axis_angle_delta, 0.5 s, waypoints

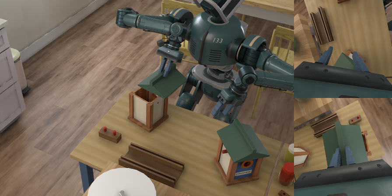R 397 -49 304, 50 1 -87, 2 -100 0, 17. L 405 264 252, 28 -29 -92, -88 30 -37, 63. Base. Camera 1513 751 1304, -60 -48 -64, -63 77 1

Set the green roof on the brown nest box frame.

right position: 2.2 -6.4 -2.1; rotation: -0.01 -0.01 -1.00 2.9; gripper: 0.0
left position: 0.0 0.0 0.0
base: 0.0 0.0 0.0
